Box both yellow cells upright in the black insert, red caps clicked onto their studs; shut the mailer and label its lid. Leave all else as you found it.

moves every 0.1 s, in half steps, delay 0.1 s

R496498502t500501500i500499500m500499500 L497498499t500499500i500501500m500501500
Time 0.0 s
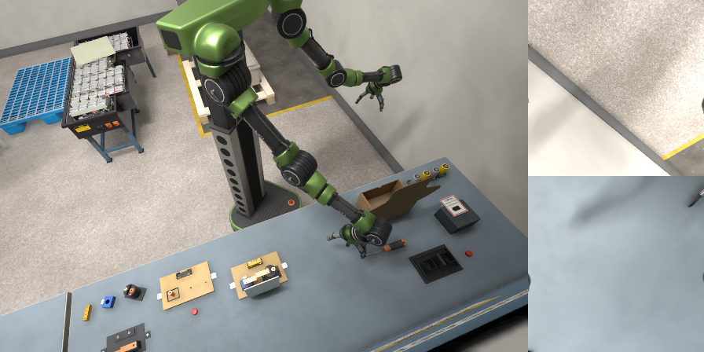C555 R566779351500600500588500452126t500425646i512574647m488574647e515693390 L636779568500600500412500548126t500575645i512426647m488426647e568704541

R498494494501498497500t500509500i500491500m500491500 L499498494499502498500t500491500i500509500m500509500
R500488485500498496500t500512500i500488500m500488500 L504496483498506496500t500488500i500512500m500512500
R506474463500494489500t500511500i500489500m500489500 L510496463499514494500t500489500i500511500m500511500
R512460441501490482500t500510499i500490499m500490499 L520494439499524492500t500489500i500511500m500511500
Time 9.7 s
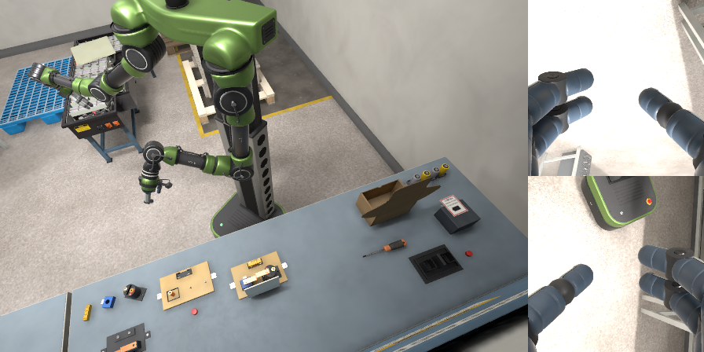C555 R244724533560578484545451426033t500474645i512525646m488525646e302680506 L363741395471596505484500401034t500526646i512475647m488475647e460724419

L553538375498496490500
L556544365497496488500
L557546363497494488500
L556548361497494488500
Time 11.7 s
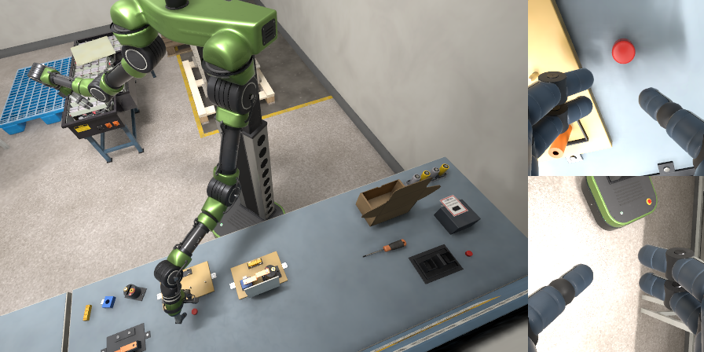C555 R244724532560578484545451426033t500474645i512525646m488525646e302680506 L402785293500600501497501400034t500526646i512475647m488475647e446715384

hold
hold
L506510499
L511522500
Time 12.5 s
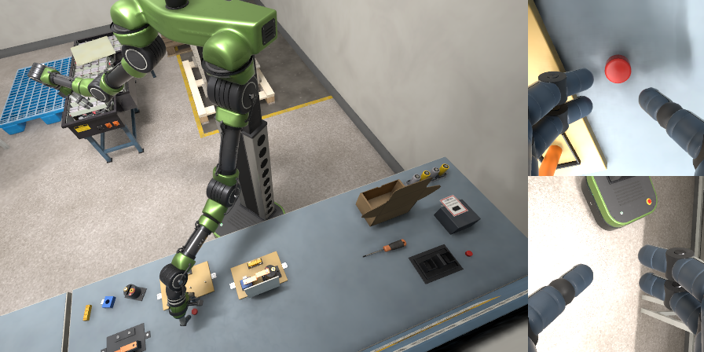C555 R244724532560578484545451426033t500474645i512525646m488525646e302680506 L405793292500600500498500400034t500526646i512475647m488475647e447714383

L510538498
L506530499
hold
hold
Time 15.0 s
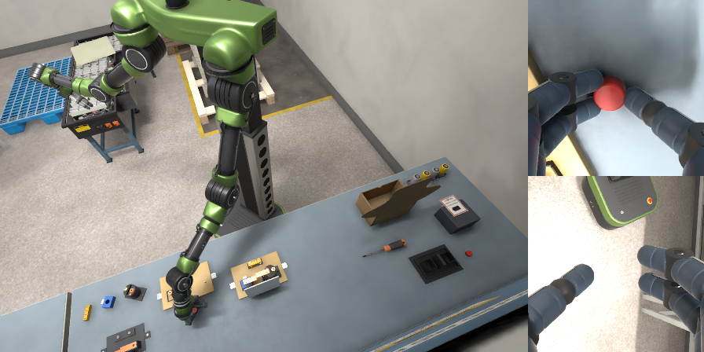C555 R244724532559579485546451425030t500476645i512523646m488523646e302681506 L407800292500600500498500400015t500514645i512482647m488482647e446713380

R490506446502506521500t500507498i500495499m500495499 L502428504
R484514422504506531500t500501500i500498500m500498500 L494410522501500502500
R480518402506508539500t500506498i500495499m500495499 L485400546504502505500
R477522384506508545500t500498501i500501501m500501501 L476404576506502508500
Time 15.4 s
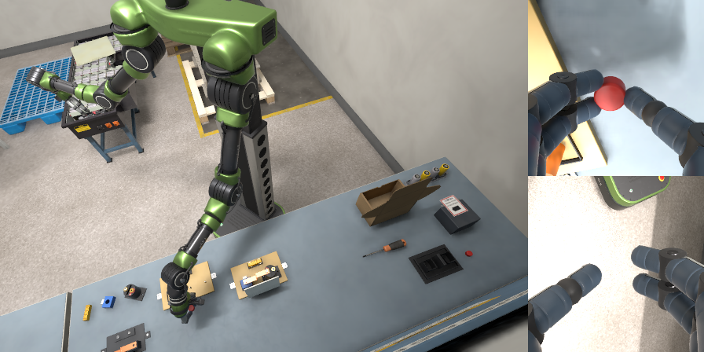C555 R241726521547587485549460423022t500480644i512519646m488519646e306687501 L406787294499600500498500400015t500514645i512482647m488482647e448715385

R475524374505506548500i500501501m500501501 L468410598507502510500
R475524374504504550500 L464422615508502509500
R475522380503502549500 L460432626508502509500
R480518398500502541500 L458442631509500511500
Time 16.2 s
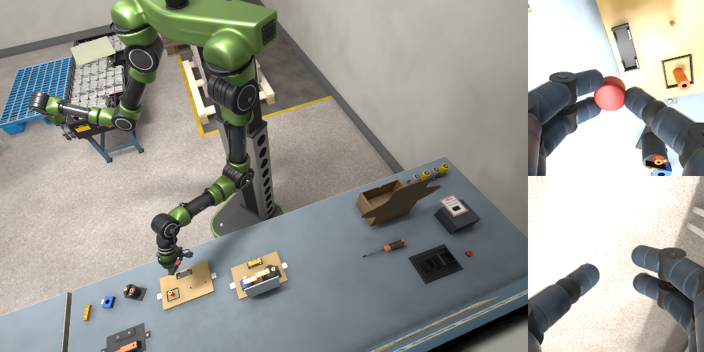C555 R232734486501599488558490420024t500479645i512520647m488520647e323705483 L392763334487599507496507400015t500514645i512482647m488482647e457723408

L459464639511500511500
L459464639509500511500
L461466638509500511500
R503498501 L461466638509500511500
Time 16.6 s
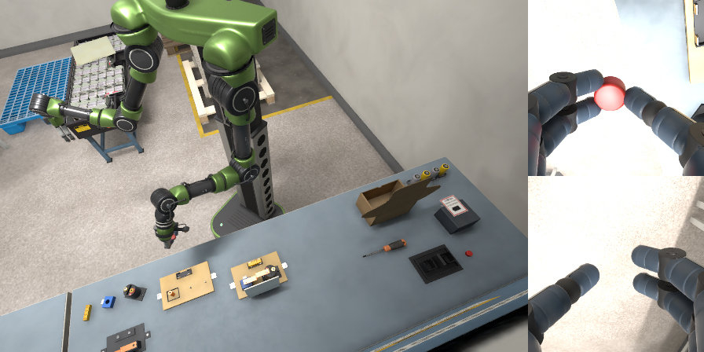C555 R231734485498599488559491420024t500479645i512520647m488520647e324706482 L385757358481597512495512401015t500514645i512482647m488482647e463724416

L459466639511500511500
L457464638511500511500
L457464634509500511500
L460466621508500509500
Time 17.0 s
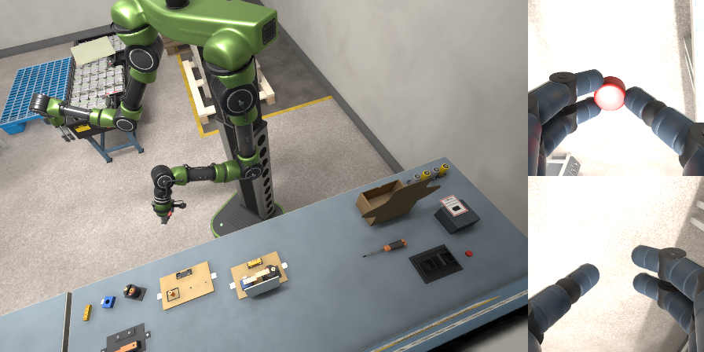C555 R231734485498599488559491420024t500479645i512520647m488520647e324706482 L378750382475595517494516402015t500514645i512482647m488482647e468724420

L467470605508500509500
L475478578
L483486553504500505500
L492494527
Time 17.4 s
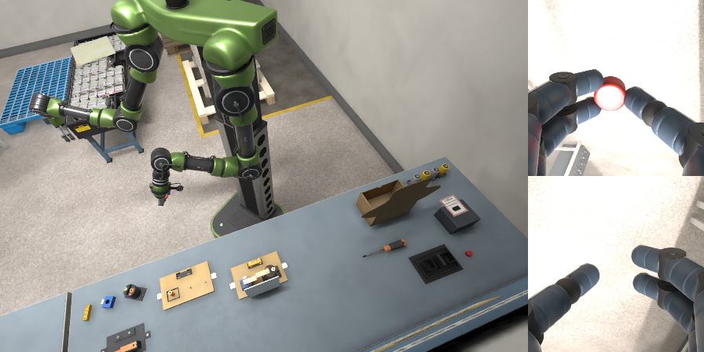C555 R231734485498599488559491420024t500479645i512520647m488520647e324706482 L372745399471593520493519402015t500514645i512482647m488482647e468724419

hold
L502498504
hold
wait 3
R503498501
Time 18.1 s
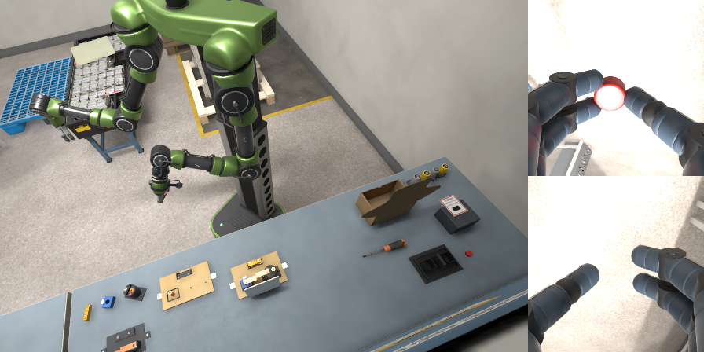C555 R231734485498599488559491420024t500479645i512520647m488520647e324706482 L371745401470593521493520402015t500514645i512482647m488482647e467724419

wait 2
R503494501 L504496500
R503482501e497482499 L504484500e497484499
R503470501e497470499 L503472501e497470499
R503464501e499464498 L502466499e497464499
R504474500e500474500 L503476501e498474501
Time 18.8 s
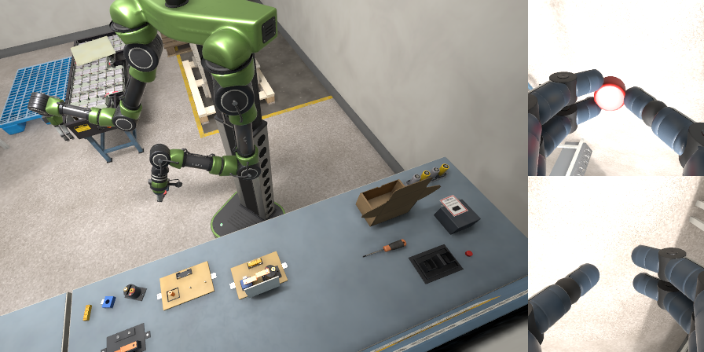C555 R231732485498599488559491420024t500479645i512520647m488520647e324704482 L371743401470593521493520402015t500514645i512482647m488482647e467722419

hold
hold
hold
hold
B498502502
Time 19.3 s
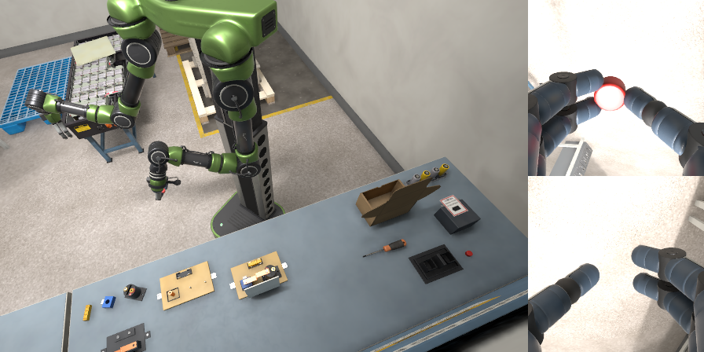C555 R231729485498599488559491420024t500479645i512520647m488520647e324701482 L371740401470593521493520402015t500514645i512482647m488482647e467719419

B495507507
B490514514
B485521520
B480527526
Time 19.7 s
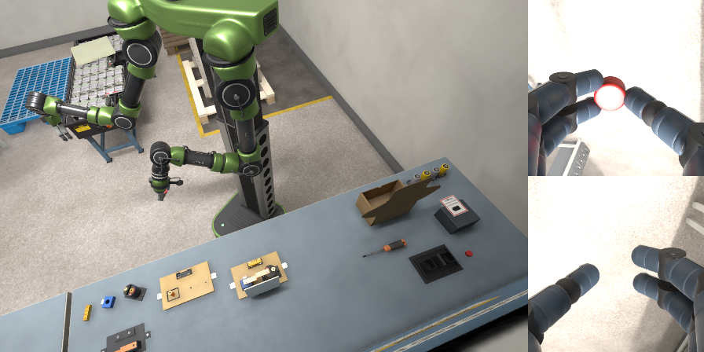C555 R233730480499599487560491421024t500479645i512520647m488520647e327701480 L375740400470593520496520402015t500514645i512482647m488482647e472719420

B475532532
B471537537
B468541542
B465545546
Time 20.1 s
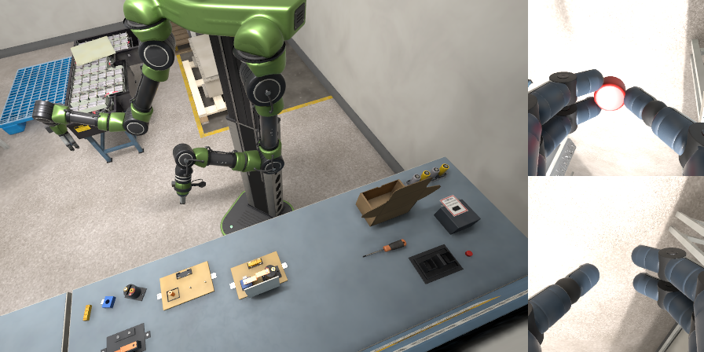C555 R252729461500599488568491427024t500479645i512520647m488520647e344701470 L400740395468593518505520402015t500514645i512482647m488482647e494719424

B461548549
B459551552
B458552554
B457554556
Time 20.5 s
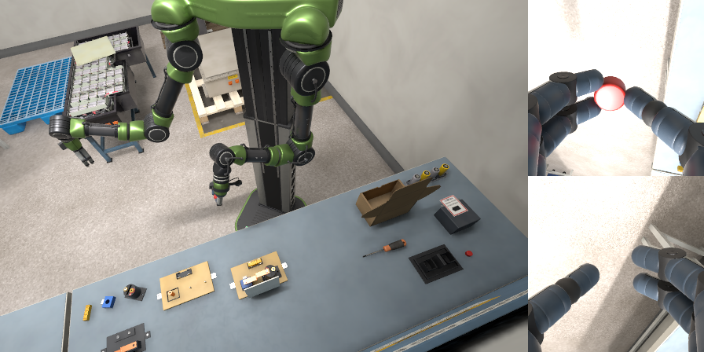C555 R281729435502599488578491438024t500479645i512520647m488520647e372701458 L438740392466593513519520404015t500514645i512482647m488482647e526719435

B456554556
B456554556
B457553554
B459551552
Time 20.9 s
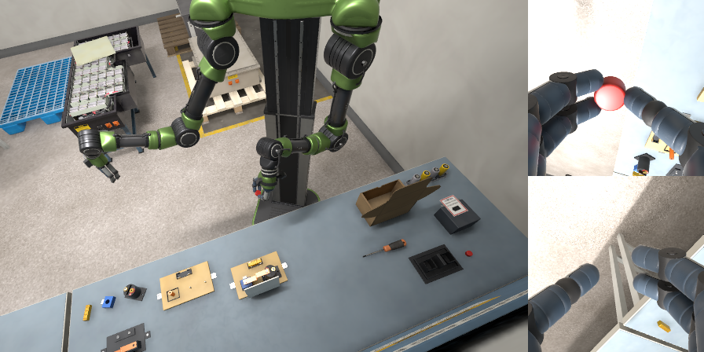C555 R320728412503599488587491452024t500479645i512520647m488520647e405701449 L482740396464593507535520409015t500514645i512482647m488482647e561719453

B462549550
B464546547
B467542543
B471537538
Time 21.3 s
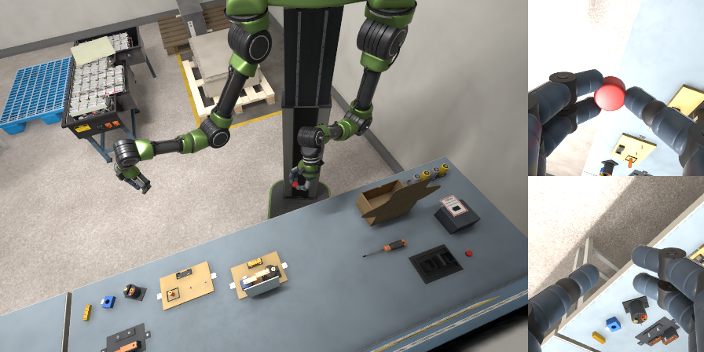C555 R358728396505599489594491466024t500479645i512520647m488520647e436701446 L521740406463593501549520415015t500514645i512482647m488482647e590719474

B475532533
R496502502 B479527527
B484521521
B489515515
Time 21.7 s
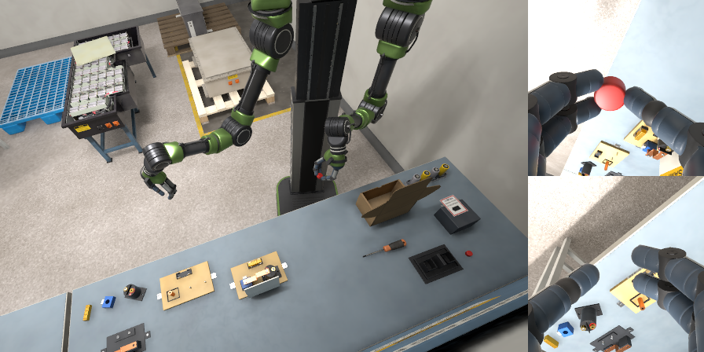C555 R385728390506599489597491476024t500479645i512520647m488520647e457701447 L546740416463593497558520421015t500514645i512482647m488482647e607719491

B494508509
B499504504
B501506505
B503513510
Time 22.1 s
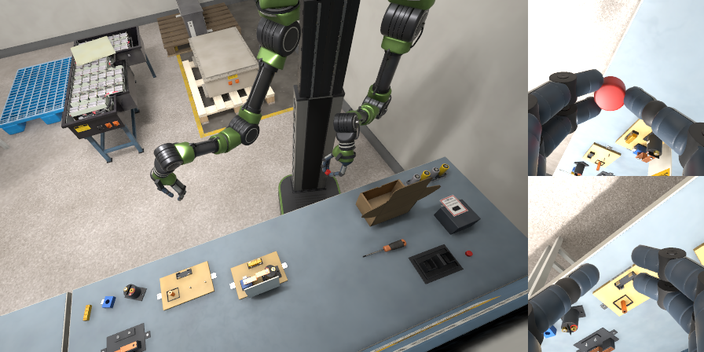C555 R393728388507599489597491479024t500479645i512520647m488520647e463701448 L553740419463593496560520423015t500514645i512482647m488482647e612719496

B504522518
B505530524
B505538530
B506545536
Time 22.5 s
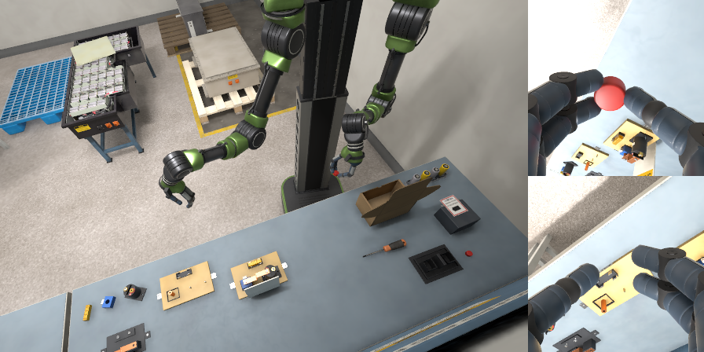C555 R406730378508599490598491484024t500479645i512520647m488520647e476701442 L565740417464593494564520426015t500514645i512482647m488482647e622719499

L503498503 B507551541
B508555545
B508559549
B508563552
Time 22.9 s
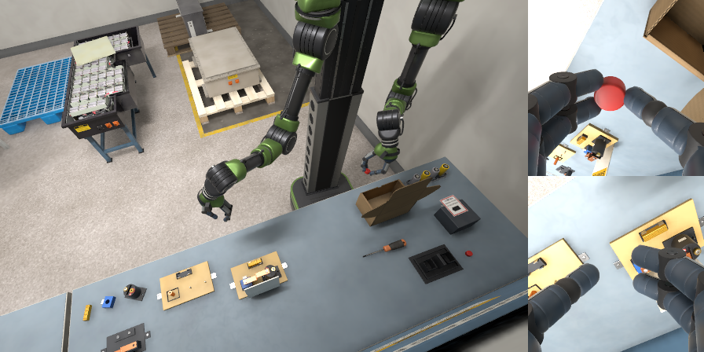C555 R447729361509599491600491496024t500479645i512520647m488520647e507701433 L599740419465593490573520434015t500514645i512482647m488482647e645719506

B508567554
B509569556
B509569557
B508569557
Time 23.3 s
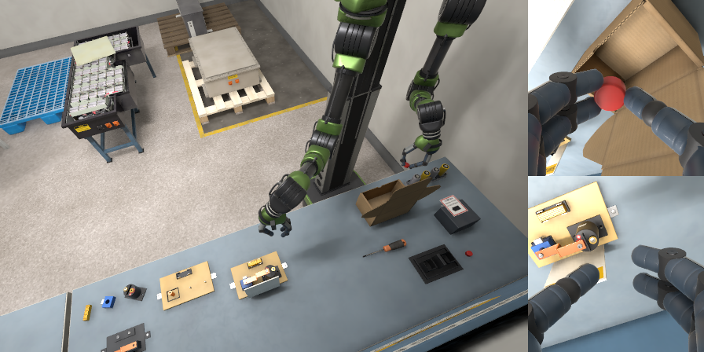C555 R503729345510599492599491513024t500479645i512520647m488520647e550701425 L643740427467593484582520447015t500514645i512482647m488482647e674719521

B508568555
B509565553
B508562551
B507558548
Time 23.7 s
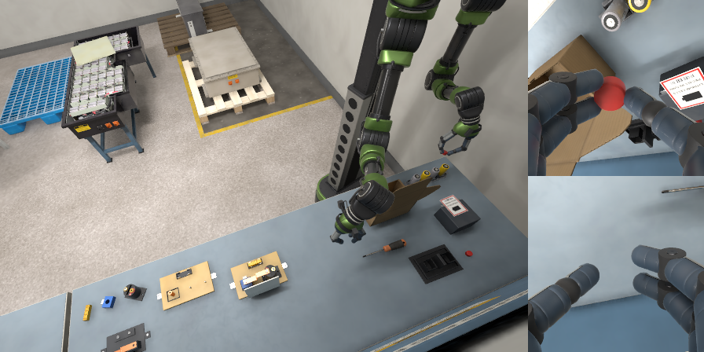C555 R562729338511599494595491529024t500479645i512520647m488520647e594701425 L687740443470593479590520462015t500514645i512482647m488482647e701719540

B507553544
B507548539
B506542534
B505535529
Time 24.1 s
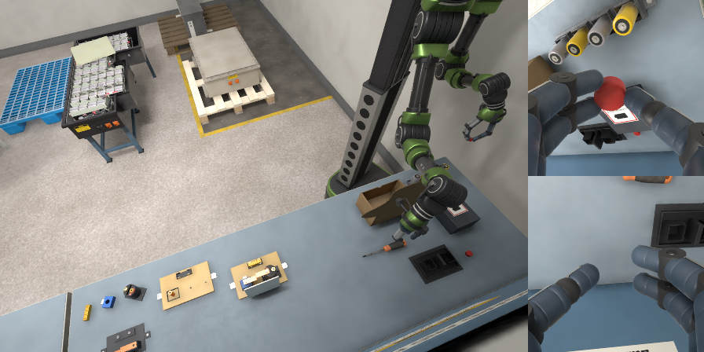C555 R610728340512599496590491542024t500479645i512520647m488520647e630701431 L719740461473593475595520475015t500514645i512482647m488482647e719719559

B505527523
B504519516
B502511509
hold
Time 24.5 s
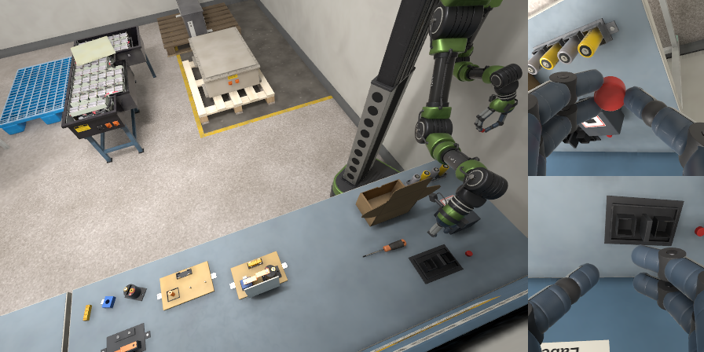C555 R636728344512599496587492549024t500479645i512520647m488520647e648701436 L736740473475593473596520481015t500514645i512482647m488482647e728719570

hold
hold
hold
hold
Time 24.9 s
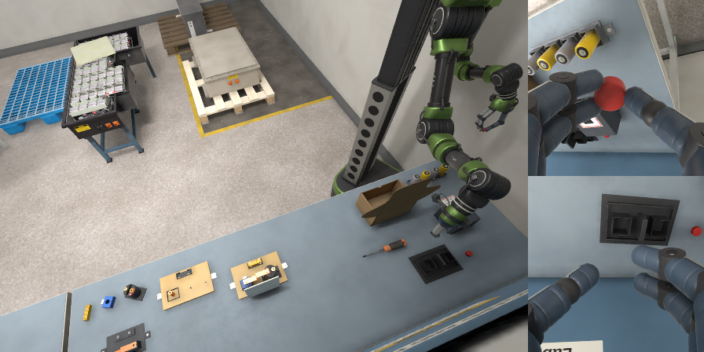C555 R636729344512599497587491549024t500479645i512520647m488520647e650701436 L736740473476593473596520482015t500514645i512482647m488482647e729719571

hold
hold
hold
hold
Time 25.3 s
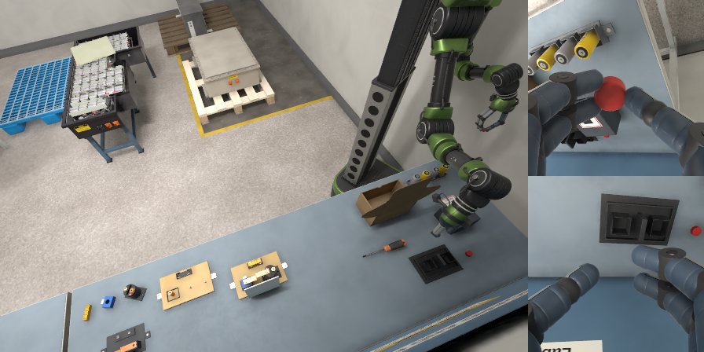C555 R637729344512599497587491549024t500479645i512520647m488520647e650701436 L736740473475593473596520482015t500514645i512482647m488482647e729719571

R503510503498502501500
R512522503497504499500
R528548503494506501500
R540572502491508499500
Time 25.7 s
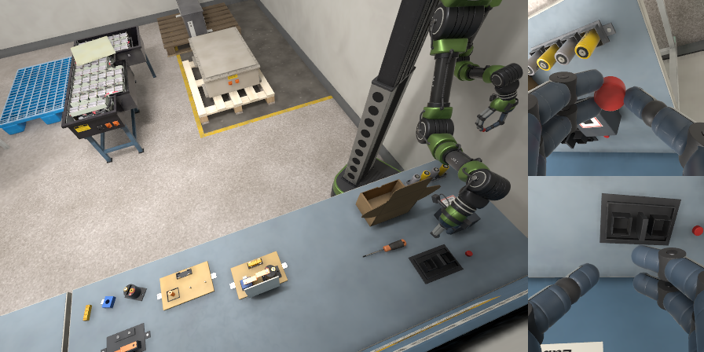C555 R637731344512599496587491548024t500479645i512520647m488520647e650701437 L736740473476593473596520482015t500514645i512482647m488482647e729719571

R555600502487512499500
R562618502485516500500
R568630501483516501500
R567630500483516501500
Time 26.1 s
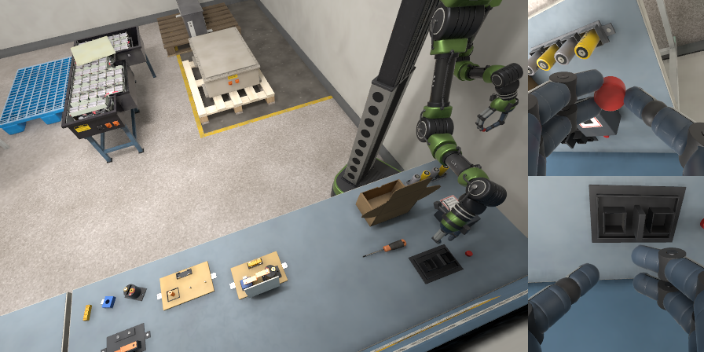C555 R646746344512599489590494543024t500479645i512520647m488520647e654705443 L736740473475593473596520482015t500514645i512482647m488482647e729719571

R562620502483514501500
R554602503486512502500
R541576504489508500500
R527548502494506501500
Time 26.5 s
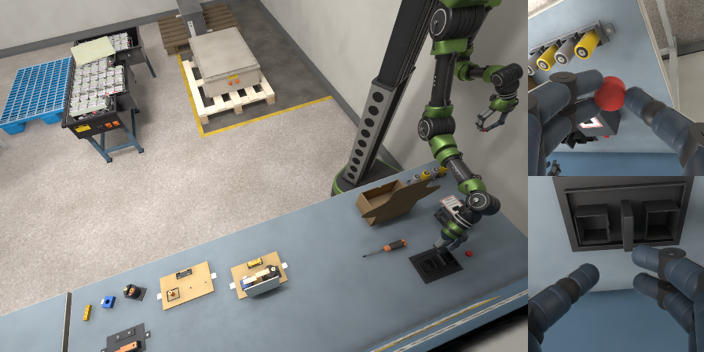C555 R657768343509597479594499535024t500479645i512520647m488520647e658707447 L736740473475593473596520482015t500514645i512482647m488482647e729719571

R514524503496504500500
R505508502
hold
hold
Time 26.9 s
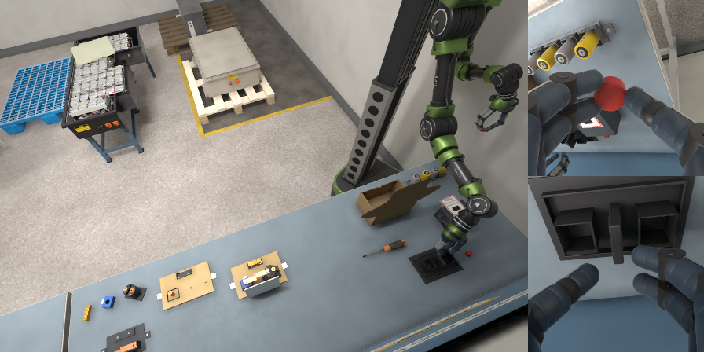C555 R660775343508597476595500532024t500479645i512520647m488520647e660707447 L736740473475593473596520482015t500514645i512482647m488482647e729719571

hold
hold
R501496502
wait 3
R502508499
R503520497
R504538494
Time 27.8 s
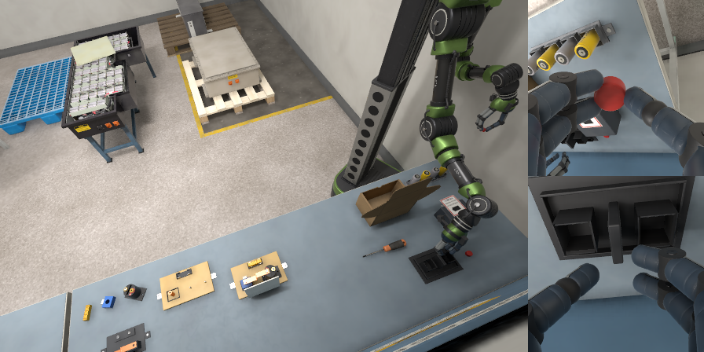C555 R660775342508597475595500532024t500479645i512520647m488520647e660707446 L736740473475593473596520482015t500514645i512482647m488482647e729719571

R504552490
R506554489 Li500508498m500508497
R504548490
R503538492
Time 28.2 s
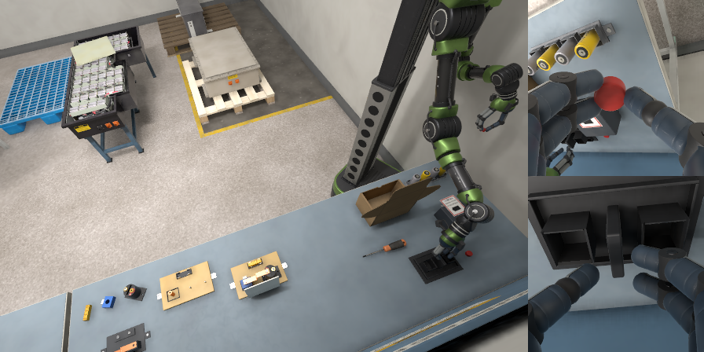C555 R661783340508597476595500532024t500479645i512520647m488520647e661704442 L736740473475593473596520482015t500514645i512482647m488482647e729719571

R502528495
R502516499
hold
hold
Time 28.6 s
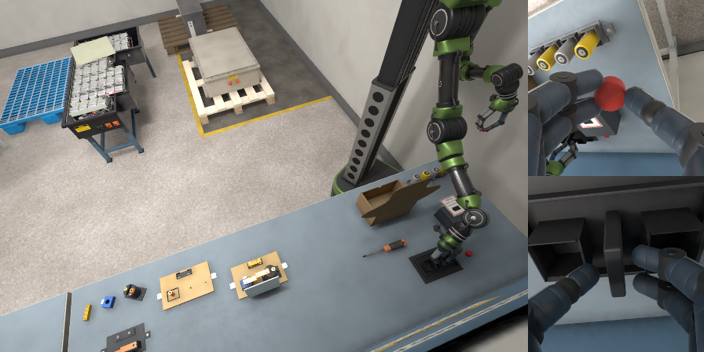C555 R662789339508597476595500532024t500479645i512520647m488520647e661701437 L736740473475593473596520482015t500514645i512482647m488482647e729719571

Rt500504500i500495500m500495500
hold
Rt500504500i500494500m500494500
Rt500504500i500494500m500494500
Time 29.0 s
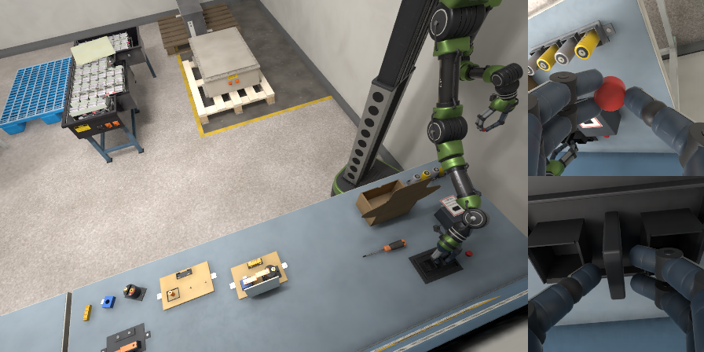C555 R662789339508597475595500532018t500481645i512517647m488517647e661701437 L736740473475593473596520482015t500514645i512482647m488482647e729719571

Rt500504500i500494500m500494500
Rt500504501i500494500m500494500
Rt500504500i500499499m500499499
Rt500508496i500492496m500492496
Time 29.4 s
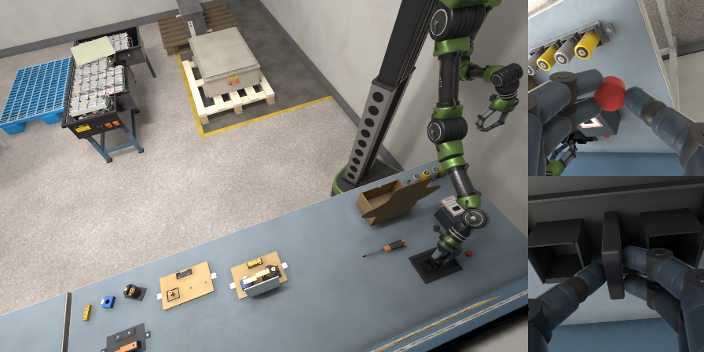C555 R662789339508597475595500532010t500485646i512512647m488512647e661701437 L736740473475593473596520482015t500514645i512482647m488482647e729719571

Rt500518491i500485493m500485493
Rt500524486i500479490m500479490
hold
hold
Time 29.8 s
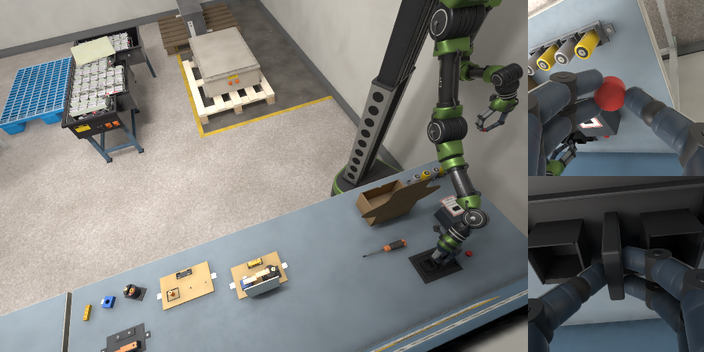C555 R662790339508597476595500532006t500487645i512510646m488510646e661701437 L736740473475593473596520482015t500514645i512482647m488482647e729719571

R499484503
R499468503
R501444502
R502426506
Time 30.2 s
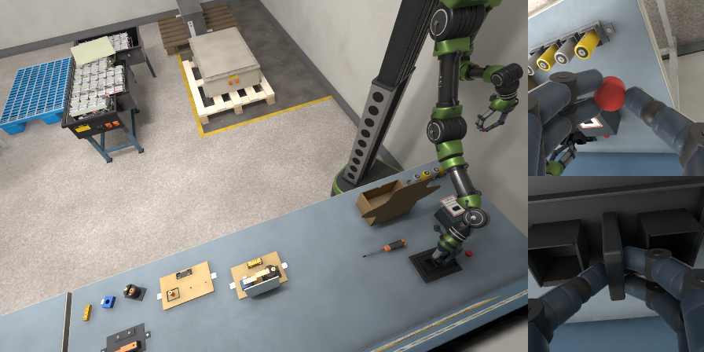C555 R662788339508597475595500532006t500488644i512511646m488511646e661702438 L736740473475593473596520482015t500514645i512482647m488482647e729719571

R513414514500498500500
R527410528500496500500
R549410549498492501500
R570410568497488499500
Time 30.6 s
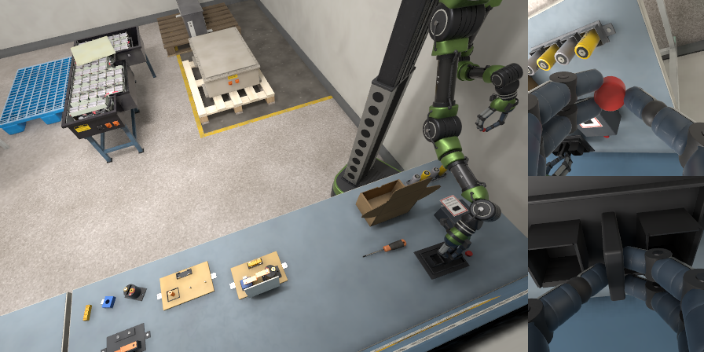C555 R664774340509597475594500533006t500488644i512511646m488511646e661706444 L736740473475593473596520482015t500514645i512482647m488482647e729719571

R588412584497484499500
R594416593498480501500
R597428600497474503500
R597442606494470507500
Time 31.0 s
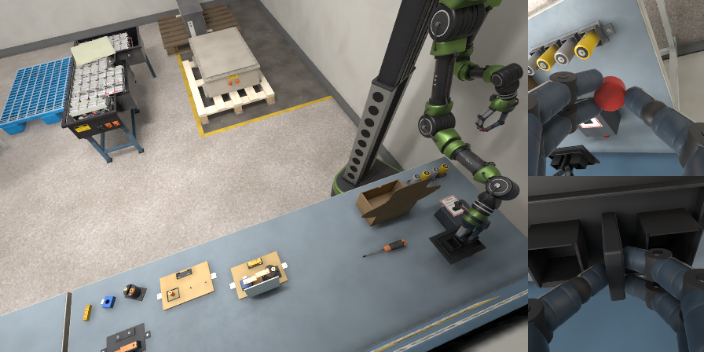C555 R677759353511596475591501541006t500488644i512511646m488511646e663712457 L736740473475593473596520482015t500514645i512482647m488482647e729719571

R599462614493466509500
R597482622492462512500
R592502628492460512500
R585516633492464512500
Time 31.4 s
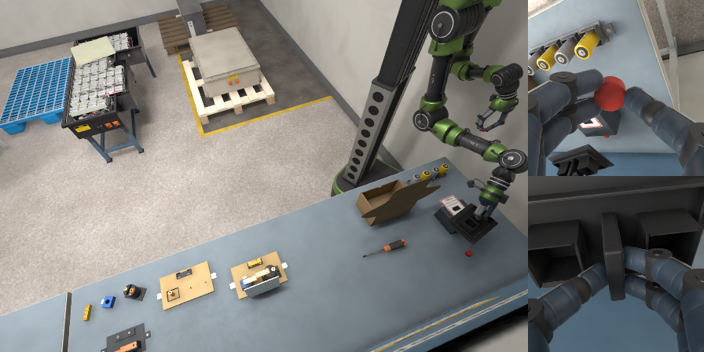C555 R695752372510596473581508558006t500488644i512511646m488511646e663716472 L736740473475593473596520482015t500514645i512482647m488482647e729719571

R573524636496472510500
R560524642498480510500
R539522647504488509500
R516516650510494509500
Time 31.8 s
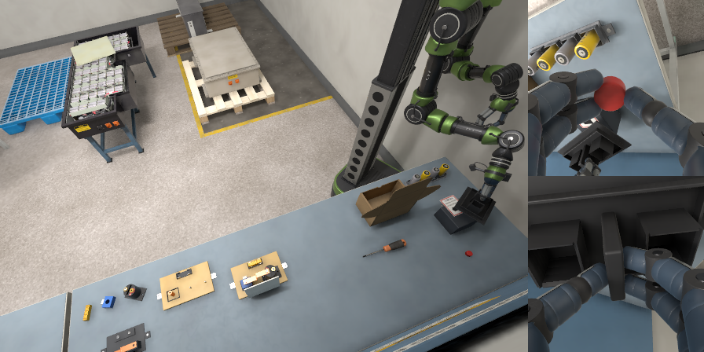C555 R708755395508595471569515571006t500488644i512511646m488511646e658719486 L736740473475593473596520482015t500514645i512482647m488482647e729719571

R486508650517496508500
R460502645521496508500
R434496637524494511500
R415490627527494512500
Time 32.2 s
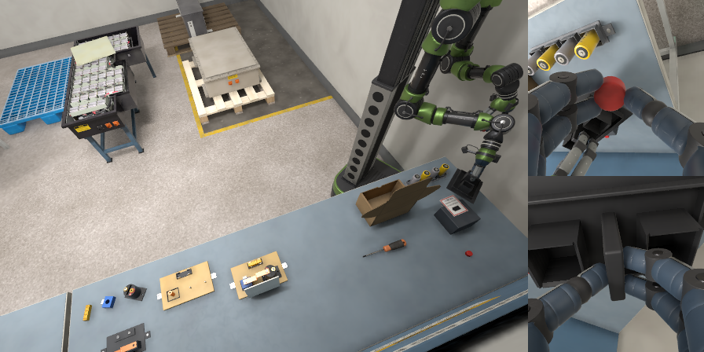C555 R708757421504598478565514575006t500488644i512511646m488511646e648719495 L736740473475593473596520482015t500514645i512482647m488482647e729719571

R397484609529496516500
R383478587527504517500
R370470547523516518500t500521489i500479490m500479490
R362462509519530518500
